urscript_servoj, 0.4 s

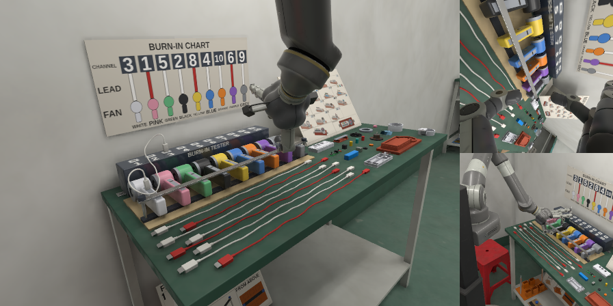R joints -31 61 -41 130 39 -32 45, 542 -245 163, 44 -66 -61, 40 -46 79, 51, tips 0 -38 160, 30 125 157, 0 36 162, -30 119 162. Torso joints 905. Base. Camera 325 423 341, 45 -83 -33, -89 -45 -7
servoj([-0.5496, 1.0621, -0.7230, 2.2746, 0.6748, -0.5545, 0.7827])
rq_move(169)
set_thumb([0.000, -0.038, 0.160])
set_index([0.030, 0.125, 0.157])
set_middle([0.000, 0.036, 0.162])
set_ring([-0.030, 0.119, 0.162])
set_torso([0.905])
set_base([0.000, 0.000, 0.0000])

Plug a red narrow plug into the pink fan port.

servoj([-0.3666, 1.0195, -0.7021, 2.3686, 0.3791, -0.5817, 0.6673])
rq_move(202)
set_thumb([0.000, -0.026, 0.157])
set_middle([0.000, 0.024, 0.160])
set_ring([-0.030, 0.124, 0.156])
